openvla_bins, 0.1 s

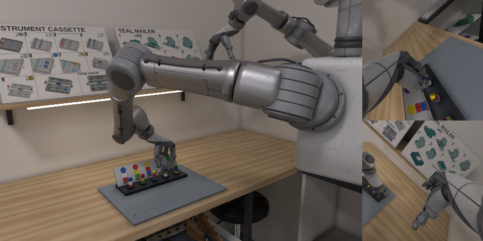R 151 -229 1161, 3 97 23, -73 -14 67, 104, tips 9 -10 133, 25 112 135, 7 113 135, -11 113 131. L -61 179 1145, 3 97 22, -87 14 -48, 6, tips 17 -39 134, 26 -60 135, 6 -62 135, -11 -46 61. Base. Camera 497, -2 -97 -23

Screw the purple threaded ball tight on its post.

128 128 128 128 128 128 255 128 128 128 128 128 128 128 128 128 128 128 128 128 128 128 128 125 127 0 128 131 129 128 127 128 128 127 129 128 128 128 128 128 128
